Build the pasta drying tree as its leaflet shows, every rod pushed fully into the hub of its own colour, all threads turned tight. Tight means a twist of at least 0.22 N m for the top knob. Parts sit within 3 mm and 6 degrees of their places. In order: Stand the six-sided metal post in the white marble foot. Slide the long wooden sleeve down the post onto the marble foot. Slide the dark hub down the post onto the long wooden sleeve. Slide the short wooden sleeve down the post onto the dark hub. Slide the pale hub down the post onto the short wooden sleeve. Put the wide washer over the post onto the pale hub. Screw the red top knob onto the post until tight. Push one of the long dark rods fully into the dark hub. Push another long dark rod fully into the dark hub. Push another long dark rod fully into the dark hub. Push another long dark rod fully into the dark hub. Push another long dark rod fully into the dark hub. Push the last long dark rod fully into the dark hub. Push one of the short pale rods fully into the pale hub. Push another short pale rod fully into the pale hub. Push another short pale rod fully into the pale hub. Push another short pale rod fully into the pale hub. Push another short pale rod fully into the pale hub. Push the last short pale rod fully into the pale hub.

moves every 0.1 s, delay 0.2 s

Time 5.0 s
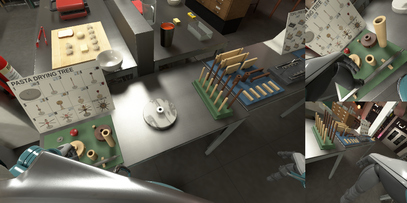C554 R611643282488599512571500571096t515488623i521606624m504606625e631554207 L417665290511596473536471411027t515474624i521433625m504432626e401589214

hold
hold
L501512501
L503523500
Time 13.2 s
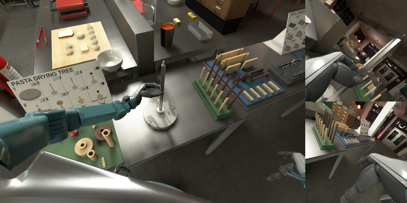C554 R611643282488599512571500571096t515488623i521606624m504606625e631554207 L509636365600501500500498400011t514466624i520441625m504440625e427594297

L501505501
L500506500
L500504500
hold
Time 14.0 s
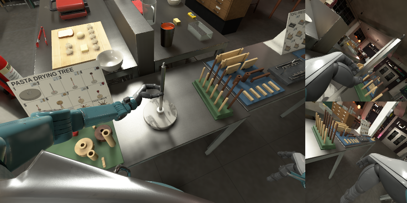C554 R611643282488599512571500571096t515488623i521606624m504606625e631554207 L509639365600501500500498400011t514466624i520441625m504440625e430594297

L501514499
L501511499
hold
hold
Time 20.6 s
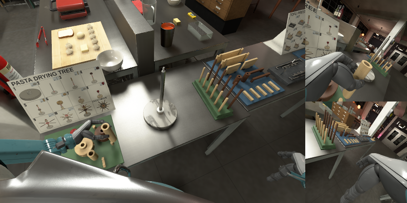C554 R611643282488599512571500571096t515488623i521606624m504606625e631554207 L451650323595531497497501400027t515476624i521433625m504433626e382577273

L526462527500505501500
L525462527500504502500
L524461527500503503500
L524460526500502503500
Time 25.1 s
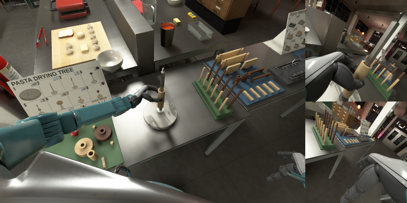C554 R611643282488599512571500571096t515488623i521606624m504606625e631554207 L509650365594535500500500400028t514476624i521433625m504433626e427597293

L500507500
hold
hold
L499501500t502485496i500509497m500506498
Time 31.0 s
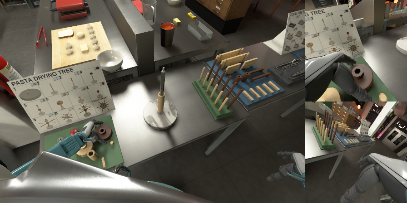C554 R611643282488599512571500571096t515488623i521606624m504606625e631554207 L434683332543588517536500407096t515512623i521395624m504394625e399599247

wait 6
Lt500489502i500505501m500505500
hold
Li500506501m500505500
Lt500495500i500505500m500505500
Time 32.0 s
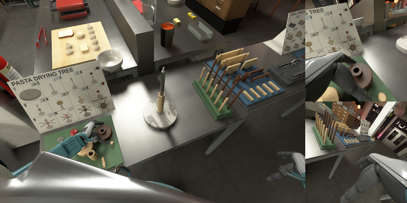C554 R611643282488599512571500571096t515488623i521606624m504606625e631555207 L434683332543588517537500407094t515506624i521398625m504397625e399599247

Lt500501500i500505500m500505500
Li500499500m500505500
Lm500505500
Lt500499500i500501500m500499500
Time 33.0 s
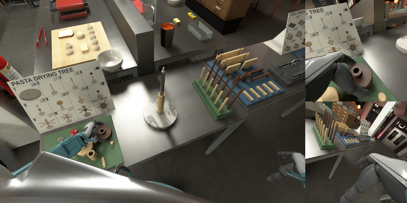C554 R611643282488599512571500571096t515488623i521606624m504606625e631555207 L434683332543588517537500407081t515501625i522405626m504404625e399599247

L504472502499501499500
L512462505497502497500
L519456508495503497500
L522454509494504497500e475475527
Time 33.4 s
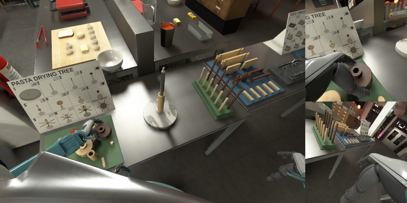C554 R611643282488599512571500571096t515488623i521606624m504606625e631555207 L436674332544588516536499407081t515500625i521405626m504404625e392593248

L523453509494504497500e479476529
L523453509495503497500e485479528
L524453510495503497500
L524453511495503497500
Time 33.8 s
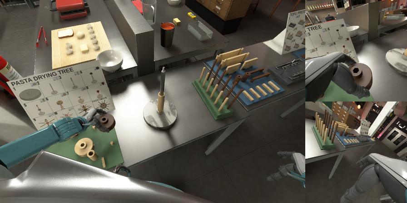C554 R611643282488599512571500571096t515488623i521606624m504606625e631554207 L445654336549587507531490406081t515500625i521405626m504404625e384584259

L525454513496503498500
L526455514497502499500
L527456515498502500500
L529456515498501500500
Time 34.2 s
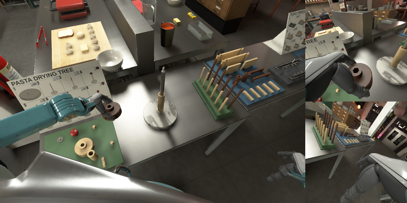C554 R611643282488599512571500571096t515488623i521606624m504606625e631554207 L456634340551586499527483405081t515500625i521405626m504404625e384580270

L530457516499501501500
L531459517500500502500
L533461517
L534462517501499502500
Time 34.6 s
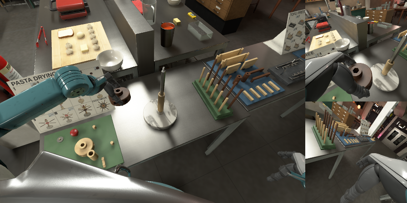C554 R611643282488599512571500570096t515488623i521606624m504606625e631554207 L468616347550586497526481405081t515500625i521405626m504404625e394584284

L536464517503499502500
L539466517504498502500e543495536
L542470517505497502500t500477500m501509500
L544473516507496502500
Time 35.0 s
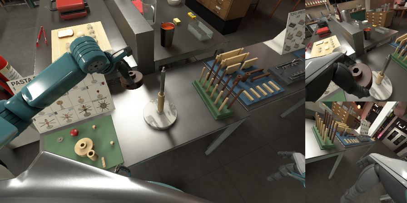C554 R611643282488599512571500570096t515488623i521606624m504606625e631554207 L484600354548588500528484405081t515500625i521405626m504404625e411584300

L545477514507496502500
L545479513508496502500
L537490510507497501500
L521507506504498500500
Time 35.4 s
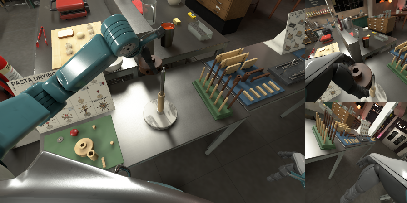C554 R611643282488599512571500570096t515488623i521606624m504606625e631554207 L502589362544589510534494406081t514500625i521405626m504404625e432581311

L508514503502499500500
hold
L500502499
hold
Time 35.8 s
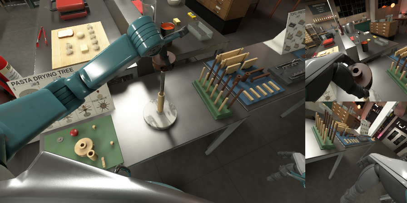C554 R611643282488599512571500571096t515488623i521606624m504606625e631554207 L511591364543589516536500407081t514500625i521405626m504404625e438582311

L500500500
L500503501500499500500
L500508501500497501500
L501512500
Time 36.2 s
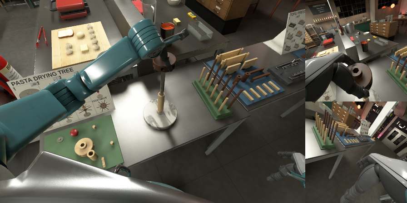C554 R611643282488599512571500571096t515488623i521606624m504606625e631554207 L511591364543589517537500407081t514500625i521405626m504404625e437582310

L501513500e498502498
L500513500
L499512500
L500511499499500500500
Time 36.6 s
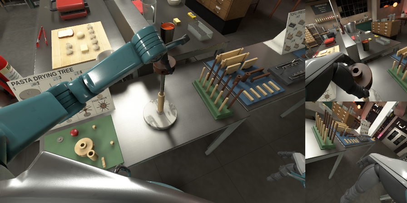C554 R611643282488599512571500571096t515488623i521606624m504606625e631554207 L511596365542589518539500408081t514500625i521405626m504404625e437583309

L500510500
L500508500
hold
hold
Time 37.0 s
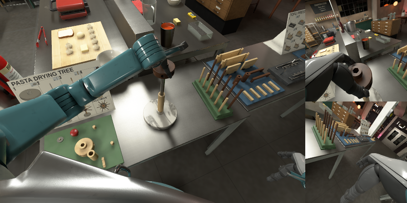C554 R611643282488599512571500571096t515488623i521606624m504606625e631554207 L511601365542589517539499408081t514500625i521405626m504404625e437585308

Lt502477501
hold
L500505500
L500514500
L500524500
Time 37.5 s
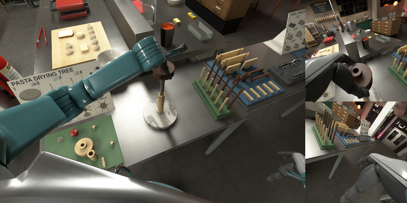C554 R611643282488599512571500571096t515488623i521606624m504606625e631554207 L511602365542589517539499408081t515501625i521405626m504404625e436586307

L500530500
L500535500e496510490
L500538499e497509490
L500538500e498510490
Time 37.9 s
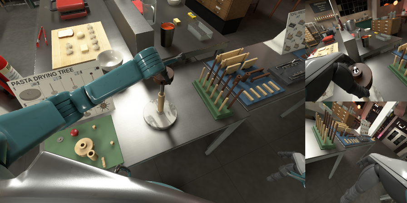C554 R611643282488599512571500571096t515488623i521606624m504606625e631554207 L511613365542589517539499408081t515501625i521405626m504404625e435590304

L500537499e500510490
L500532499e501508492
L500525500e502506494
L500518500e502504495
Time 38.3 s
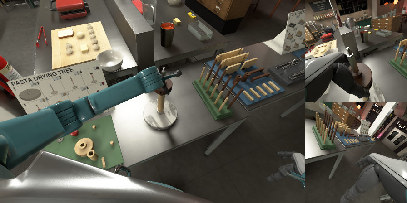C554 R611643282488599512571500571096t515488623i521606624m504606625e631554207 L511629364542589517539499408081t515501625i521405626m504404625e435593299

L500513500e501503497
L500508500e501501498
Le500501499
hold
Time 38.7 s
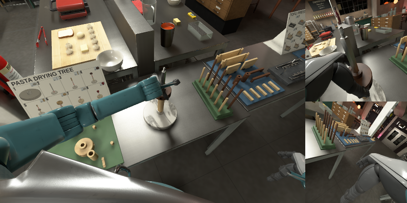C554 R611643282488599512571500571096t515488623i521606624m504606625e631554207 L511637365542589517539499408081t515501625i521405626m504404625e436595298

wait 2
Lt501488501i499508501m500505500
Lt499500500i500501500m500501500
Lt500501500i500499500m500499500
Lt500501500i500498500m500498500
Lt500501500i500498500m500497500
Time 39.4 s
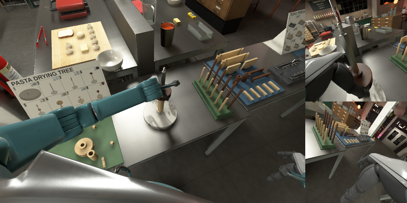C554 R611643282488599512571500571096t515488623i521606624m504606625e631554207 L511637365542589517539500408084t515503624i521404625m504404625e436595298

Lt500502500i500498500m500497500
Lt501508499i500494499m500492500
Li500493499
hold
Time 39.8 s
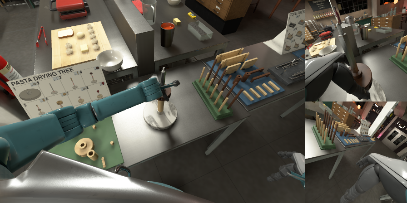C554 R611643282488599512571500571096t515488623i521606624m504606625e631554207 L511637365542589517539499408093t515507624i522400625m504399626e436595298

hold
Lt500501500
hold
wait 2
L499498499
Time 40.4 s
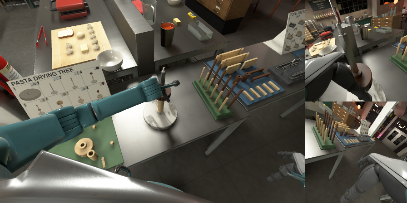C554 R611643282488599512571500571096t515488623i521606624m504606625e631554207 L511637365542589517539499408096t515512623i522395624m504394625e436595298

L496493498
L494487498
L492483497
L491481496
L491482496
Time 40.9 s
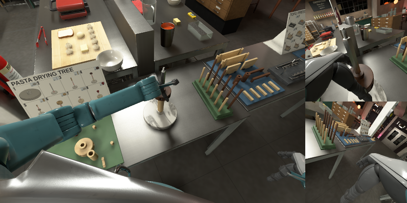C554 R611643282488599512571500571096t515488623i521606624m504606625e631554207 L509633364542589517539499408096t515512623i522395624m504394625e433594298

L494487497
L497494499
hold
hold
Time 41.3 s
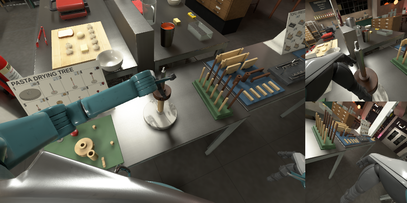C554 R611643282488599512571500571096t515488623i521606624m504606625e631554207 L506626362542589517539499408096t515512623i522395624m504394625e430593299

L484503497501503496500t500496501i500503501m500502500e476498495
L467507493502507493500t500490501i500508501m500508500e452496486
L454511489502509490500t500487501i500511501m500512500e438492477
L450514487501510489500t500488501i500512500m500512500e436486473
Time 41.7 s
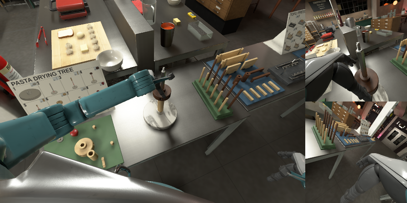C554 R611643282488598512571500571096t515488623i521606624m504606625e630554207 L501627361545588517536499407096t516510624i522397625m504395625e419593296

L449518486501509489500i500510500m500512500e440481471
L450520486500507489500i500510500m500512500e449478471
L452522485500506489500t499498498i500509500m500510500e458478472
L453524483499505489500t499494499i500504500m500505500e467479475
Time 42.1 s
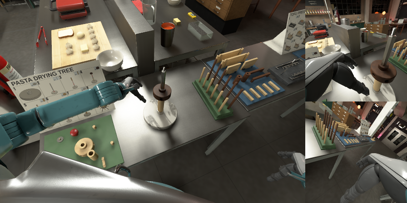C554 R611643282488598512571500571096t515488623i521606624m504606625e631554207 L481633356560579511523497403069t516496626i521412626m504411625e395585284

L454526481499505490500t500491500i500503500m500503500e474482478
L456526480499505491500t500497500i500504500m500503500
L458526477499506493500i500502500m500501500
L459525475499507493500t500500499m500501500
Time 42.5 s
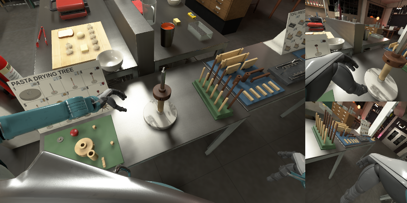C554 R611643282488599512571500571096t515488623i521606624m504606625e631554207 L461644348572569505514493401055t515489625i521419626m504419625e383577274

L459524473500508494500t500491499i499505499m500503499
L460523471500509495500t500498500i500499500m500499500
L462521469501511495500t500499500i500498500m500499500
L463520467502512496500t500502500
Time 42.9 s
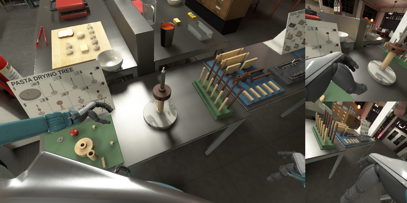C554 R611643282488599512571500571096t515488623i521606624m504606625e631554207 L443654336578562497503491400048t515485624i521423625m504422625e379574269

L464519465502513497500
L465517464503513497500
L466517464504514497500
L469517465503514497500
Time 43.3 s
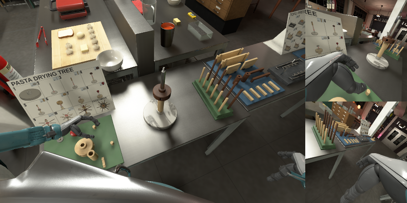C554 R611643282488599512571500571096t515488623i521606624m504606625e631554207 L427662321580558484485494401052t515487624i521420626m504420625e380577267

L485517471502510498500
L501517478501506499500
L506511489501503499500
hold
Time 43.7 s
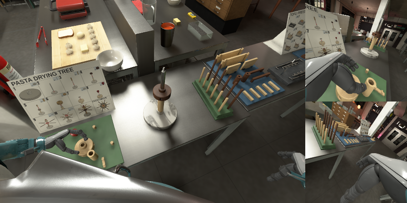C554 R611643282488599512571500571096t515488623i521606624m504606625e631554207 L417670307578556474469500405052t515487624i521420626m504420625e386585266

hold
hold
hold
L507505498500501500500
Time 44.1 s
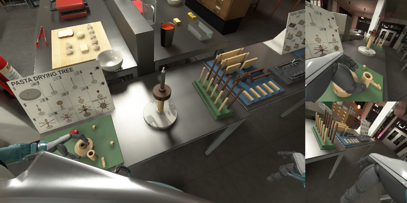C554 R611643282488599512571500571096t515488623i521606624m504606625e631554207 L419672305578556473467500406052t515487624i521420626m504420625e387586266

L513511495499501501500
L516512494
L515511495500500500500
L513509496
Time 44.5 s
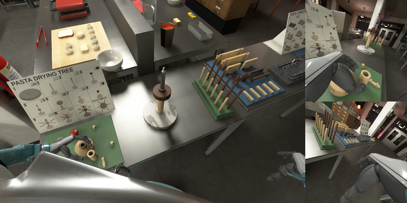C554 R611643282488599512571500571096t515488623i521606624m504606625e631554207 L423675304578556472466499406052t515487624i521420626m504420625e389588266

L510507496
L506504498
hold
hold
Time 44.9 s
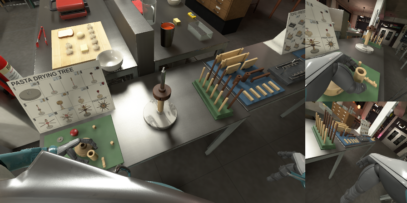C554 R611643282488599512571500571096t515488623i521606624m504606625e631554207 L427678302578556472466500406052t515487624i521420626m504420625e391591265

L500500500
Lt500497500i500503500m500503500
Lt500495500i500505500m500505500
Lt500495500i500505500m500505500
Lt500495500i500505500m500505500
Lt500496500i500506500m500505500
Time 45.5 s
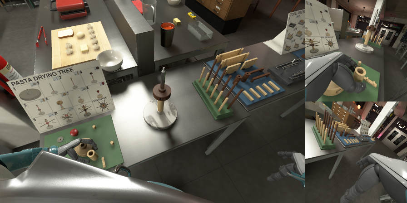C554 R611643282488599512571500571096t515488623i521606624m504606625e631554207 L427678302578556472466500406044t515483624i521424626m504424625e391591265

Lt500496500i500506500m500505500
Lt500497500i500506500m500505500
Lt500497500i500506500m500505500
Lt500496500i500506500m500505500
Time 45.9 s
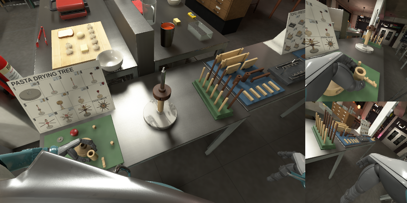C554 R611643282488599512571500571096t515488623i521606624m504606625e631554207 L427678302578556472466500406033t515478624i521431626m504430625e391591265

Lt500501500i500501500m500501500
Lt500493498i500505498m500501499
Lt501485497i499509497m500503498
L500499500t502479495i499512496m500506498
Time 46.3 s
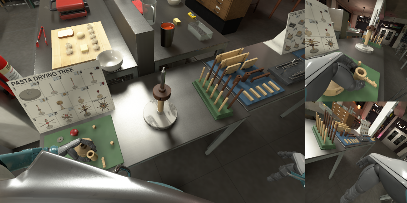C554 R611643282488599512571500571096t515488623i521606624m504606625e631554207 L427678302578556472466500406030t515478624i521434626m504433625e391591265

L500490500
L500480501i500513496m500507498
L503473503500499500500
L510470507500497500500
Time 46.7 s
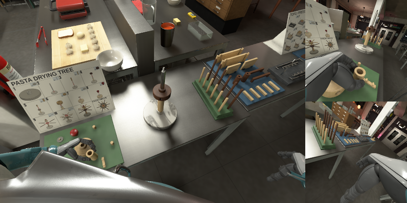C554 R611643282488599512571500571096t515488623i521606624m504606625e631554207 L427674302578556472466500406027t515476624i521434625m504433625e387586264

L520467515500495500500
L529465521500494500500
L533464523500493499500
L533464523500492499500
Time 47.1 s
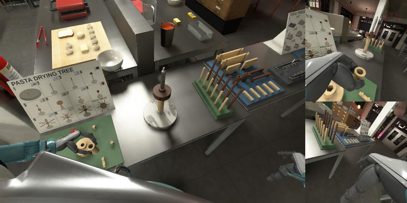C554 R611643282488599512571500571096t515488623i521606624m504606625e631554207 L435660309579557477472499404027t515476624i522435625m504433625e378574263

L533465524500492500500
L533465524500492500500
L533464524500492499500
L533464524500492499500
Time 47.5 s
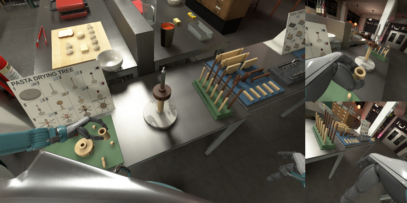C554 R611643282488599512571500571096t515488623i521606624m504606625e631554207 L450645319581557486484499401027t515476624i522435625m504434625e375568264

L533465524501492500500
L533465524501492500500
L533465524500492500500
L533464524500492500500
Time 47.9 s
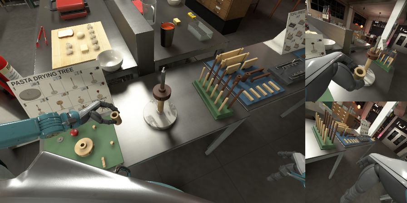C554 R611643282488599512571500571096t515488623i521606624m504606625e631554207 L464630330582556496495500400027t515476624i522435625m504434625e376571264

L533464524500492500500e518524511
L533465524500492500500e523526516
L533465525500492500500e529528519
L533465524501492500500e534527523
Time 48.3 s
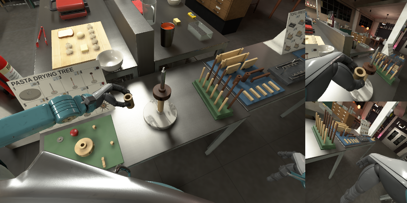C554 R611643282488599512571500571096t515488623i521606624m504606625e631554207 L479614341582557505507499400027t515476624i522435625m504434625e384582268

L533465524501492500500e538524527
L533465524500492500500e542520531
L533465524500492500500e546515534
L533465524500492500500e548510535
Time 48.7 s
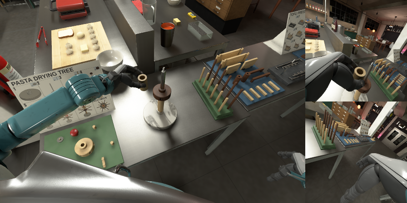C554 R611643282488599512571500570096t515488623i521606624m504606625e631554207 L493599352581556515519499402027t515476624i522435625m504434625e400592280

L533465523500492500500e550503534
L531470521500492500500e547498530
L522488515
L511507508500497500500
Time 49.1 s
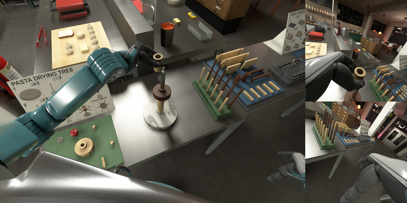C554 R611643282488599512571500570096t515488623i521606624m504606625e631555207 L507585362579557525530499405027t515476624i522435625m504434625e421594294

L503509503
hold
L500501500
hold
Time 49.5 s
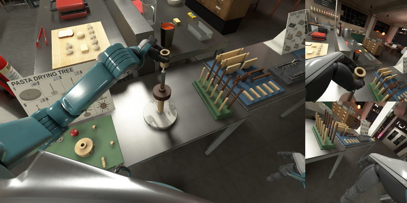C554 R611643282488599512571500571096t515488623i521606624m504606625e631555207 L510587364578557527533499406027t515476624i522435625m504434625e425595295

hold
L500502500499500502500
L501505501497500504500
L501510501497500504500
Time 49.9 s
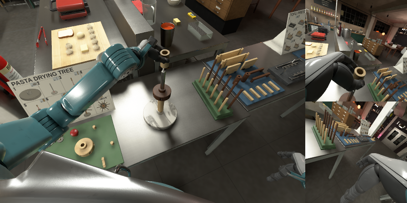C554 R611643282488599512571500571096t515488623i521606624m504606625e631554207 L510587364577558526533499406027t515476624i522435625m504434625e425595295

L501514501498500503500
L500517500
L500518500
L500522500
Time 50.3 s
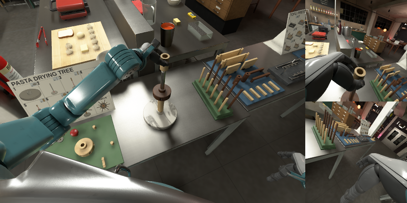C554 R611643282488599512571500571096t515488623i521606624m504606625e631554207 L510593365575562524533497406027t515476624i522435625m504434625e426595295

L500526500
L499535500e495507488
L499541500
L499540500
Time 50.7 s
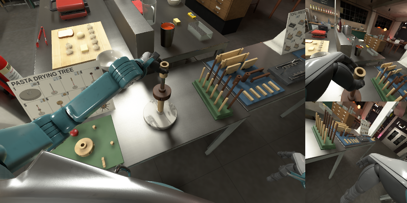C554 R611643282488599512571500571096t515488623i521606624m504606625e631554207 L510605365575562524533497406027t515476624i522435625m504434625e425598290

L500533500
L500523500
L500515500
L500507500
